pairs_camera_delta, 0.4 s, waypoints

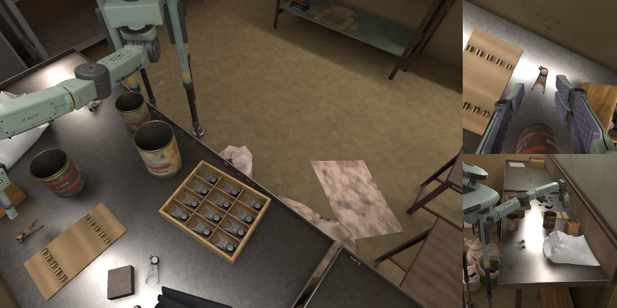R -620 151 728, -15 77 62, -95 -28 12, 46. Base. Camera 840, -1 -57 -82

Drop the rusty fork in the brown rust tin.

position x=-26 y=+91 z=+98 rotation rx=-2.9 ry=+4.9 rz=+6.6 | base forward=+0 left=+0 turn_left=+0.0
